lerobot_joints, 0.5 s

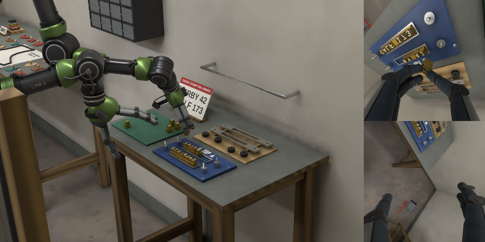R joints 2 -31 134 0 -102 0, 361 -231 229, 67 -2 -74, 74 -2 67, 126, tips 0 -75 146, 12 74 147, -12 74 147. L joints -19 6 80 -35 -77 -63, 556 111 90, 34 -19 -92, 11 98 -16, 6, tips 0 12 145, 12 -13 147, -12 -9 145. Torso joints 825. Base. Camera 348 -1615 888, 10 91 -41, 99 -13 -4
{"right_j1.pos": 2.1, "right_j2.pos": -30.6, "right_j3.pos": 134.5, "right_j4.pos": 0.0, "right_j5.pos": -101.6, "right_j6.pos": -0.3, "right_grip.pos": 100, "right_thumb_x.pos": 0.0, "right_thumb_y.pos": -74.9, "right_thumb_z.pos": 145.6, "right_index_x.pos": 11.5, "right_index_y.pos": 73.7, "right_index_z.pos": 146.7, "right_middle_x.pos": -11.5, "right_middle_y.pos": 73.7, "right_middle_z.pos": 146.7, "left_j1.pos": -19.2, "left_j2.pos": 5.6, "left_j3.pos": 80.2, "left_j4.pos": -35.4, "left_j5.pos": -77.4, "left_j6.pos": -62.8, "left_grip.pos": 5, "left_thumb_x.pos": 0.0, "left_thumb_y.pos": 12.3, "left_thumb_z.pos": 144.9, "left_index_x.pos": 11.5, "left_index_y.pos": -13.1, "left_index_z.pos": 147.0, "left_middle_x.pos": -11.5, "left_middle_y.pos": -9.0, "left_middle_z.pos": 145.4, "t1.pos": 824.9, "forward.pos": 0.0, "left.pos": 0.0, "turn_left.pos": 0.0}

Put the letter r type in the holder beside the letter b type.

{"right_j1.pos": 2.1, "right_j2.pos": -30.8, "right_j3.pos": 134.6, "right_j4.pos": 0.0, "right_j5.pos": -101.6, "right_j6.pos": -0.3, "right_grip.pos": 100, "right_thumb_x.pos": 0.0, "right_thumb_y.pos": -74.8, "right_thumb_z.pos": 145.6, "right_index_x.pos": 11.5, "right_index_y.pos": 73.6, "right_index_z.pos": 146.8, "right_middle_x.pos": -11.5, "right_middle_y.pos": 73.6, "right_middle_z.pos": 146.8, "left_j1.pos": -21.7, "left_j2.pos": 16.0, "left_j3.pos": 64.3, "left_j4.pos": -26.7, "left_j5.pos": -59.8, "left_j6.pos": -85.3, "left_grip.pos": 0, "left_thumb_x.pos": 0.0, "left_thumb_y.pos": 8.3, "left_thumb_z.pos": 142.9, "left_index_x.pos": 11.5, "left_index_y.pos": -6.3, "left_index_z.pos": 144.7, "left_middle_x.pos": -11.5, "left_middle_y.pos": -8.9, "left_middle_z.pos": 145.4, "t1.pos": 824.9, "forward.pos": 0.0, "left.pos": -0.1, "turn_left.pos": 0.0}
